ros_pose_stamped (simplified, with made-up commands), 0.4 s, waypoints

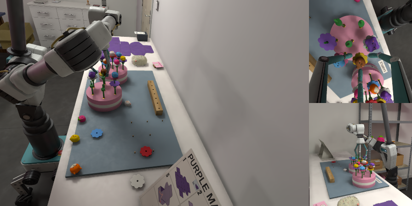R 419 44 168, 0 7 -100, -54 84 6, 61, tips 0 -37 199, 32 18 199, -32 18 199. Base. Camera 505 -844 652, 20 76 -62, 98 -17 11
pose: {position: {x: 0.4186, y: 0.0440, z: 0.1685}, orientation: {x: -0.283, y: 0.958, z: 0.035, w: 0.008}}
gripper: {position: 0.0607}
thumb: {thumb_x: 0.0000, thumb_y: -0.0372, thumb_z: 0.1995}
index: {index_x: 0.0315, index_y: 0.0182, index_z: 0.1992}
middle: {middle_x: -0.0320, middle_y: 0.0181, middle_z: 0.1993}
base: {forward: 0.0000, left: 0.0000, turn_left: 0.000}

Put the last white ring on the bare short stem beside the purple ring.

pose: {position: {x: 0.4243, y: 0.0193, z: 0.2137}, orientation: {x: -0.284, y: 0.958, z: 0.035, w: 0.006}}
gripper: {position: 0.0610}
thumb: {thumb_x: 0.0000, thumb_y: -0.0373, thumb_z: 0.1996}
index: {index_x: 0.0316, index_y: 0.0179, index_z: 0.1990}
middle: {middle_x: -0.0325, middle_y: 0.0187, middle_z: 0.1993}
base: {forward: -0.0001, left: 0.0002, turn_left: 0.000}
